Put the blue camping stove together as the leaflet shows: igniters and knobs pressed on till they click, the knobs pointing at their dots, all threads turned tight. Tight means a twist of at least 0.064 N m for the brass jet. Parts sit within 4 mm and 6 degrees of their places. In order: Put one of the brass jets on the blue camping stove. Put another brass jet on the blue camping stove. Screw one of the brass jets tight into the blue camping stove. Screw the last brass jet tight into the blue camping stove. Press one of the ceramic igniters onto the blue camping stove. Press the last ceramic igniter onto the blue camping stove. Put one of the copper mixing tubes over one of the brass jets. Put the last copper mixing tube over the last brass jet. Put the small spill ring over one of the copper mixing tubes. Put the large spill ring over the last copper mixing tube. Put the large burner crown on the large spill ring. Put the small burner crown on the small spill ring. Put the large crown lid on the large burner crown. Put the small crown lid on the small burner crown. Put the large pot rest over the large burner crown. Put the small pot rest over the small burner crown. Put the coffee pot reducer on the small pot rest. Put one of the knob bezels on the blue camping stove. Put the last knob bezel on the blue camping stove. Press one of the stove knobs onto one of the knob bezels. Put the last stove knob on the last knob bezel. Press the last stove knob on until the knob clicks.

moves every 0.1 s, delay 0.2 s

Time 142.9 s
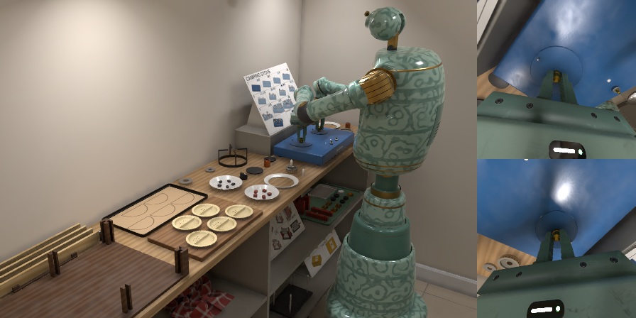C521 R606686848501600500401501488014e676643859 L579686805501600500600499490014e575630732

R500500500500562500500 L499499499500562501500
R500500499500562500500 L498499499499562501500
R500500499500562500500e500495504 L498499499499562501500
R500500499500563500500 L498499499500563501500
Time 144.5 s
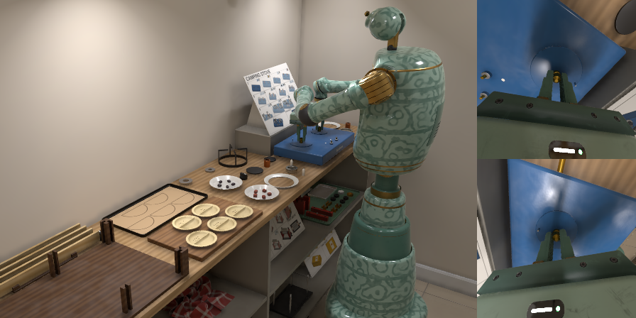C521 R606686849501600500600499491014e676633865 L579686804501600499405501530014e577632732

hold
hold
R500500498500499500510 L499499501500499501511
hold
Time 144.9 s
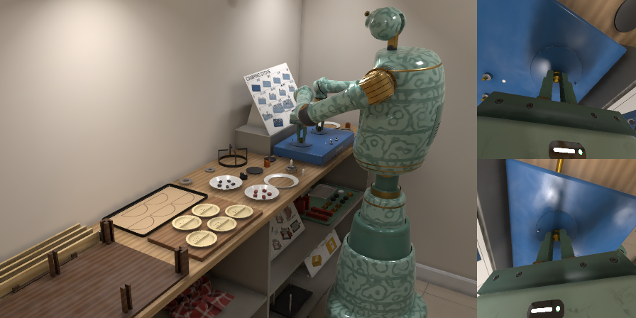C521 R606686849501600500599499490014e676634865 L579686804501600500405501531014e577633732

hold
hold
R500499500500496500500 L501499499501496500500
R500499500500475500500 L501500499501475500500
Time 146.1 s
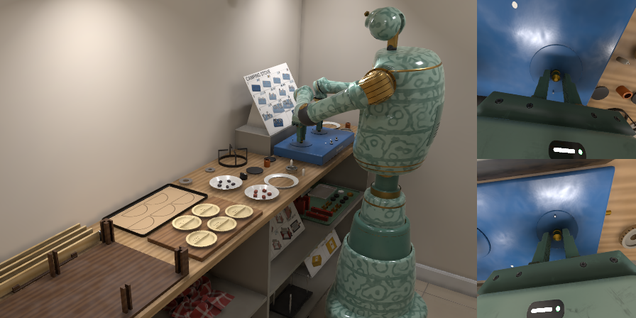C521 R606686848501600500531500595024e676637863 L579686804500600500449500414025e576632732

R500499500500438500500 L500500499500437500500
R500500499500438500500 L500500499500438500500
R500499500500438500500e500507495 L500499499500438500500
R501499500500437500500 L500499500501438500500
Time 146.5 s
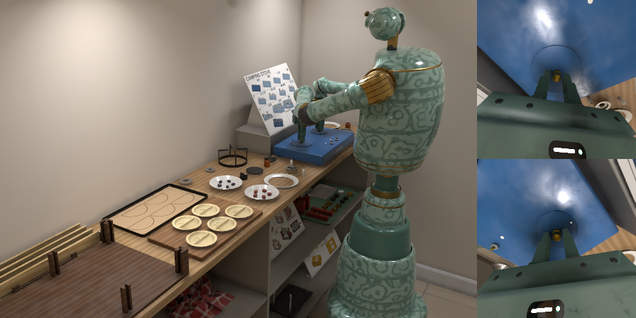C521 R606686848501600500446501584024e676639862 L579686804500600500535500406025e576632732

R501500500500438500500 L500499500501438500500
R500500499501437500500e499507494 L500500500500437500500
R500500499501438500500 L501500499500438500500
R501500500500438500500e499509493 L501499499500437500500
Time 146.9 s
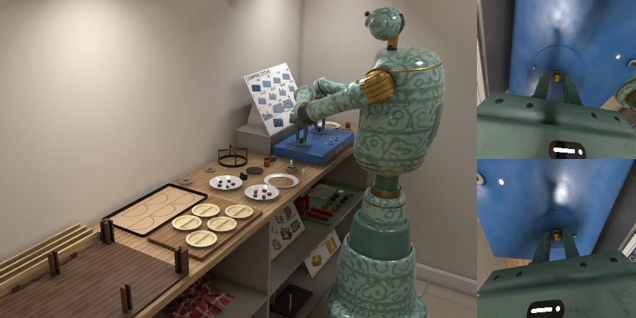C521 R606686849501600500401501510024e676641860 L579686805500600500595500469025e576631732

R500499500500439500500 L500499500500438500500
R500499500500437500500e499508493 L500499500501437500500
R500499500500438500500 L500499500501439500500
R501500499500438500500e499509492 L500500499501438500500
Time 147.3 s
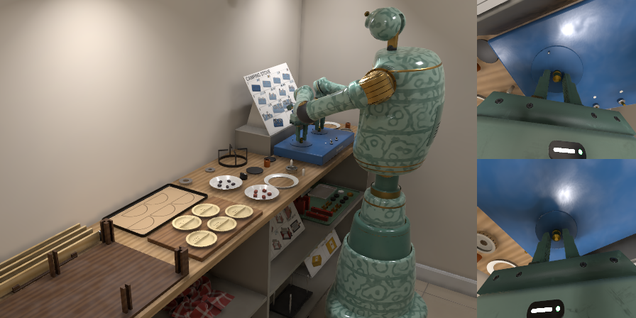C521 R606686848501600500430501429024e676644858 L579686805500600499584500555025e575630732

R501500500500442500483 L500500499500441500482
R500500500500462500500 L501499500500462500500
hold
L500499500
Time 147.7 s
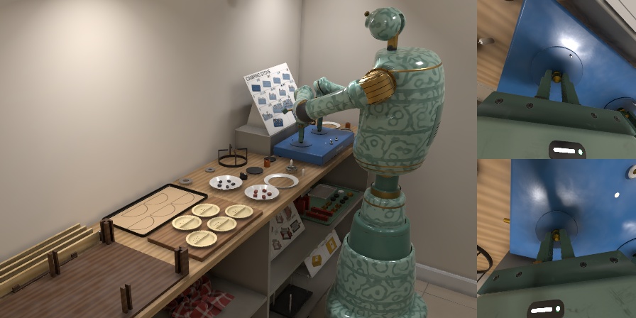C521 R606686848501600500506500400014e676648855 L579686804500600500515500599015e574629732

R500499500500504500500 L500499500500504500500
R500499500500525500500e500498501 L500499500500525500500
R500500500501548500500 L500499500500548499500
R500500500501560500500e500493506 L500499500500559499500
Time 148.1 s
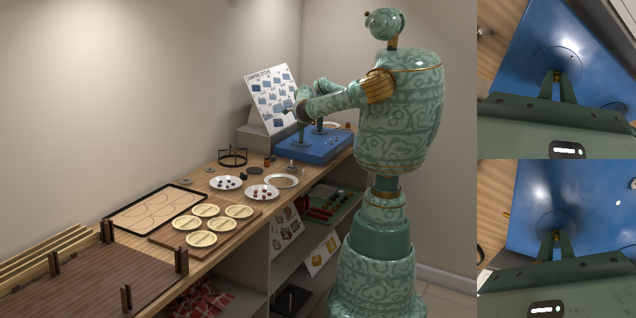C521 R606686848501600500506500400014e676648855 L579686804500600499516501599014e574628733

R500499500500562500500 L500499499500562500500
R500499500500561500500e500493507 L500499499500562500500
R500499500501562500500 L500499499499562500500
R500499500501563500500e500493505 L500499499499563500500
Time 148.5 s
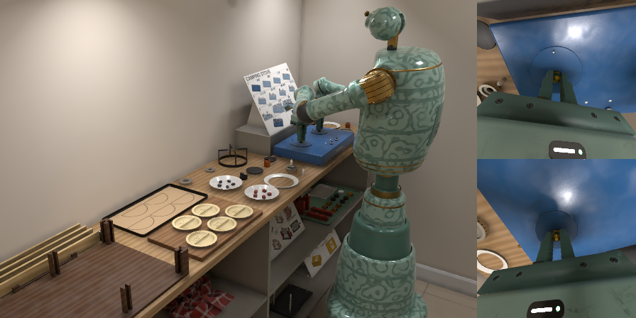C521 R606686848501600500430501429014e676645857 L579686805500600500584500554014e575629732

R500499500500562500500 L499499499500562500500
R500499500500562500500 L499499499500562500500
R500499500501562500500e500494505 L499499499499562501500
R500499500501563500500 L499499499499563501500
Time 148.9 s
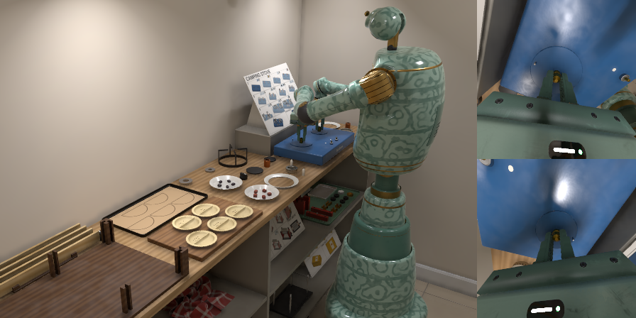C521 R606686848501600500401501510014e676642859 L579686805501600500595499469014e576630732

R500499500500563500500 L498499499499563500500
R500499500500562500500e500495504 L498499499500562500500
R501499499500562500500 L498499499500562501500
R501499499500562500500 L498499499500562501500
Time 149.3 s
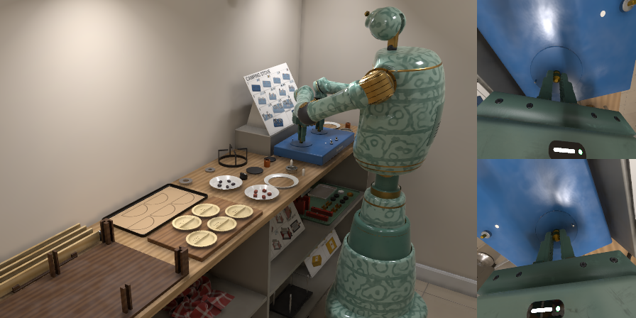C521 R606686848501600500446501584014e676639862 L579686805501600500535499406014e576631732

R501499499500562500500e500495503 L498499500500561501500
R501499499500563500500 L498499500500563501500
R500499499500563500500 L498499500500563501500
R500499499500562500500 L499499500500563501500
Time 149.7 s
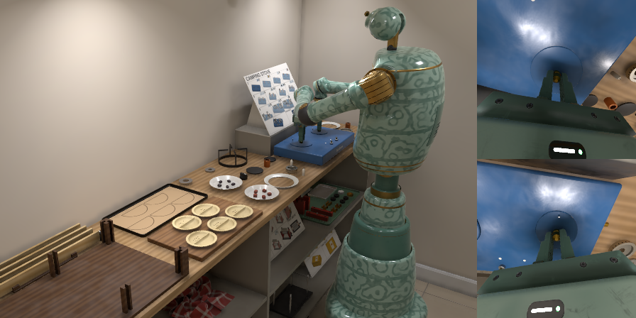C521 R606686849501600500532500595014e676637863 L579686804501600500449500414015e576632732

R500499499500562500500e500497502 L500499499500563500500
R500499499501563500500 L500499499500563500500
R500500499500559500500 L499499499499559500500
R500500499500539501500 L499499499500539500500
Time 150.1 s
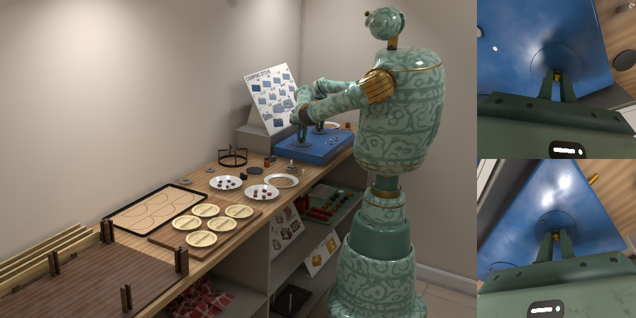C521 R606686849501600500594499535015e676635864 L579686805501600500401501486015e577632732

hold
L499499499500503501500
hold
hold
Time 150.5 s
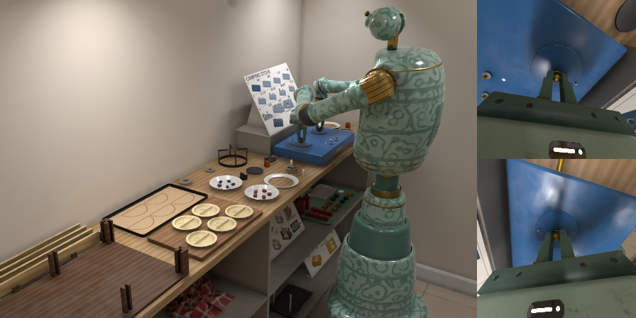C521 R606686848501600500600499491014e676633865 L579686805501600500405501530014e577633732

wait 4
R500499499500501500511 L499499499500500500511
hold
R500499499
hold
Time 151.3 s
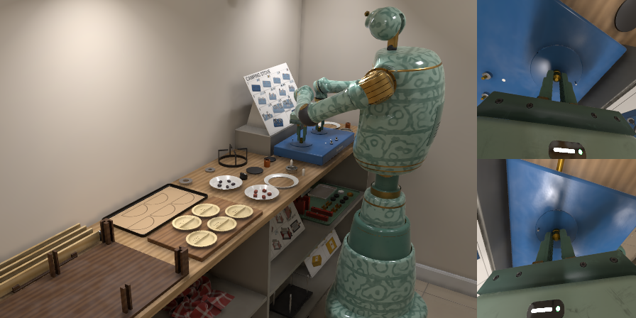C521 R606686848501600500600499491025e676633865 L579686805501600500405501531020e577632732

L501496500
L501488499
L499478493500494500500
L497471483500484500500
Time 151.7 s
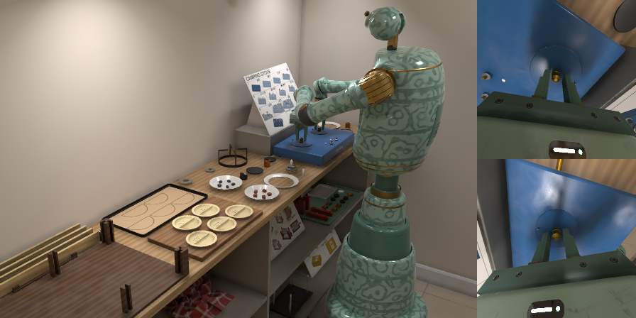C521 R606686848501600500600499490025e676633865 L579685804501600500405501531025e577632732

L496474472500475500503
L495484464500467500500
R500495499 L494493459500462500500e478497464
R500487499 L494498458499461499500
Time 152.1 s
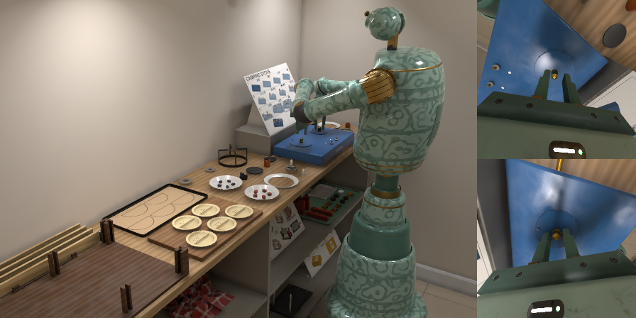C521 R606686848501600500600499490025e676633865 L578675798500600501401500511025e570628726

R497476494500497500500 L494500457499460499500
R492467484500493499500 L494501457499460499500
R484469469500488500500e470496499 L493501457500461500500
R476482454500482500500e458506490 L494500457500461500500
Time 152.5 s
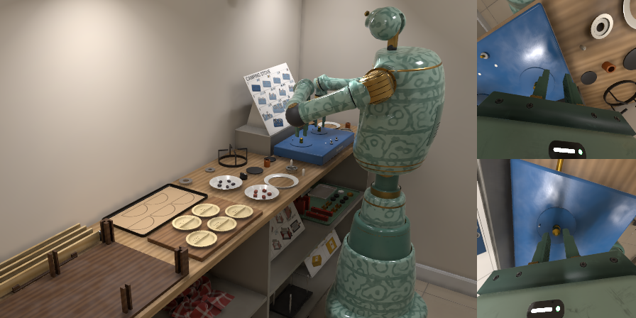C521 R606681847501600500600499492025e675631866 L576673782500600501409500458028e561626711

R471493444500478500500e449508484 L494500457499460499500
R469497441500477500500e446502481 L494500458499461499500
R469499440500477500500e446503475 L494500457500461499500
R469499439500476500500 L494500457500460500500
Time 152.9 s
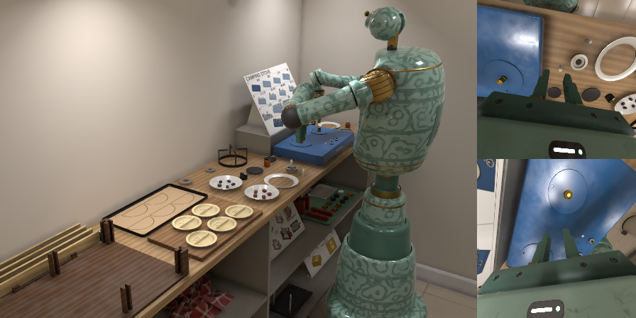C521 R597672830501600500599499515025e659631863 L573673764500600501446500416028e556623694

R469499439500476500500e448499467 L494500457499461500500
R469499440500476500500 L494500458499461499500
R469500441499477501500 L494500458500461499500
R470500441499477501500e462505449 L494500458500461500500
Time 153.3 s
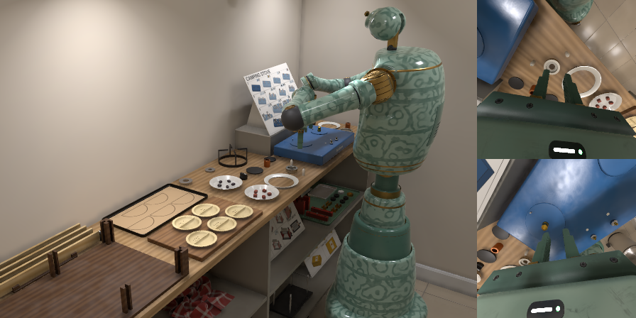C521 R584672805502600501588498548025e636631851 L571673746499600500499500400028e556619676

R471507442499478501500e470511444 L495500460500463500500
R472519445499479500500e479517441 L495500464500467499500
R478531457499483500500e491521447 L496500470499473499500
R486540473500489501500 L497500479499480500500
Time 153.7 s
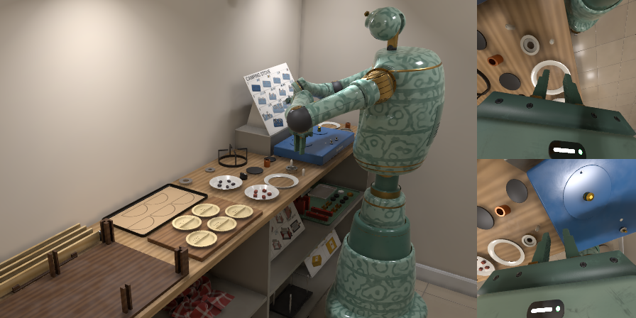C521 R571673780501600501567498574025e620633830 L568674729500600500552501415028e560615657

R494540488500495501500 L499499488500488500500
R498532497 L500500495500495500500
R500519500499500501500
R500508501
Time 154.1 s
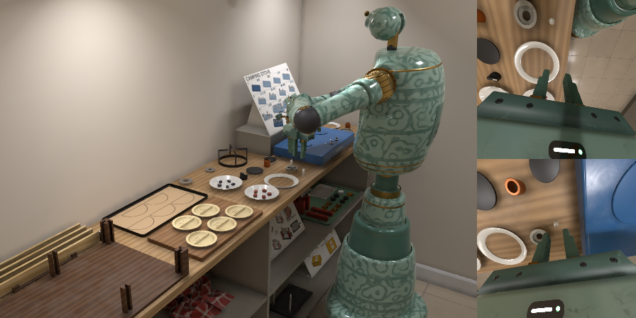C521 R565688767502600502553498585025e618640813 L567674720500600500576500434028e564612648

hold
hold
hold
hold
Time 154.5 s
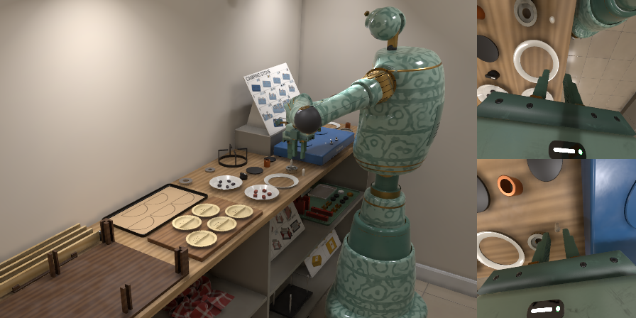C521 R565693767501600501553499585025e620642812 L567674719500600500576500435028e564612647

hold
R501500501
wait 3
R501505500
R501511501
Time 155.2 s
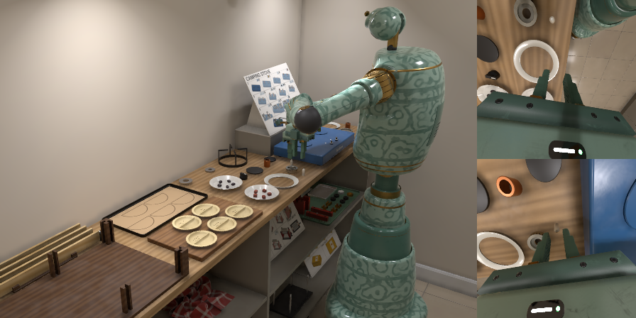C521 R565693767501600501553499585025e620642812 L567674719500600500576500435028e564612647

R500515501
R500517501500500501500
R500515500
R500512500
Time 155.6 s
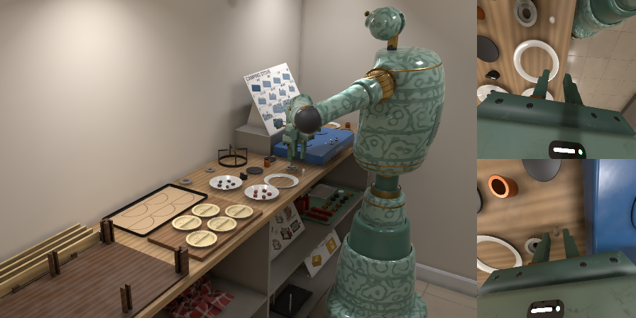C521 R565697768501600501553499585025e621644812 L567674719500600500576500435028e564612647

R500506500
hold
hold
R501500500500500500475
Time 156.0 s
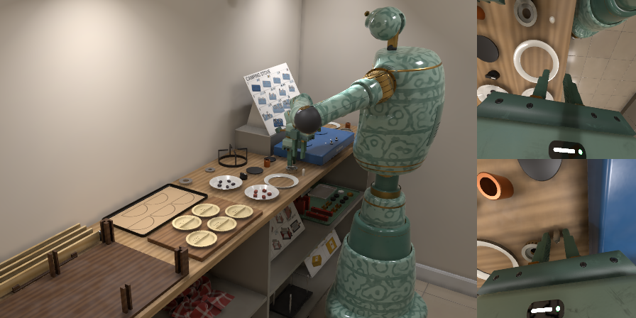C521 R565702768501600501553499585025e622645811 L567674719500600500576500435028e564612647

hold
hold
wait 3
R500491500 L502499504500494500500
R500480500 L504499508500488500500
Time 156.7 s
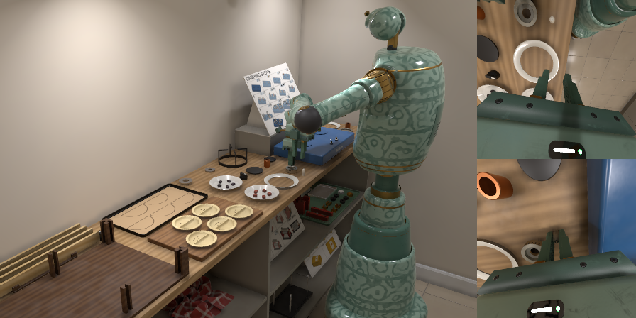C521 R565702768501600501553499585011e622645811 L567674719500600500576500435028e564612647

R501466503 L506499514500479500500
R504457509 L507500518500472500500
R510452522 L509500522500466500500
R516454536 L510500524500464500500
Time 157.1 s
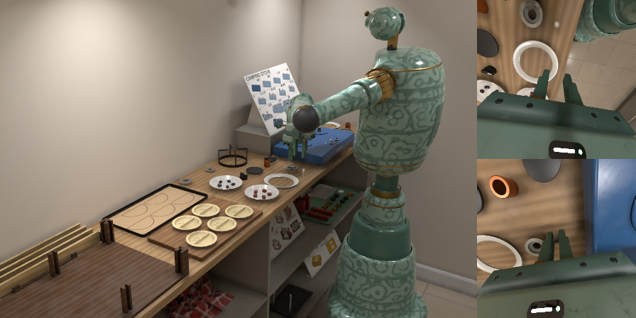C521 R565694768500600501553499585011e621643813 L568674722500600500586500449028e562612651

R521468549 L511501525500463500500
R524482558e524493551 L511504524500462500500e492506528
R526494562e533499548 L510513524500462500500
R526498563e539500545 L510522522500464500500
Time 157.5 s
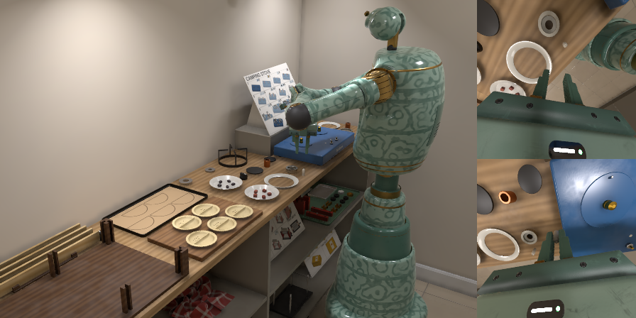C521 R570676781500600500553500585011e622636829 L572674732500600500600500497028e558613662

R527500564e542499541 L507532516501475500500
R527500564e544498537 L504536508501487500500
R527501564e546497532 L502531502
R527501564e546495528 L500522500
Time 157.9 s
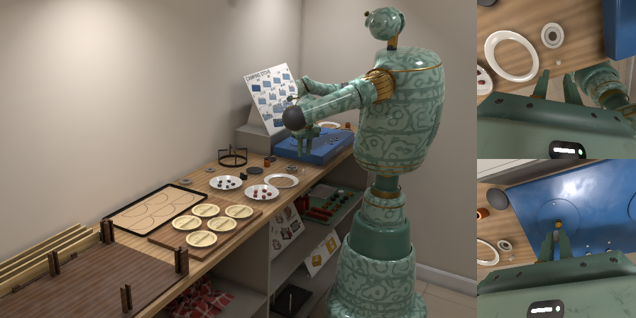C521 R580675807500600500553500585011e637636848 L575683741500600499590500543028e556619672

R526500563e545494523 L500511500
R525501561e542494519
R523501555e536494514
R519504545
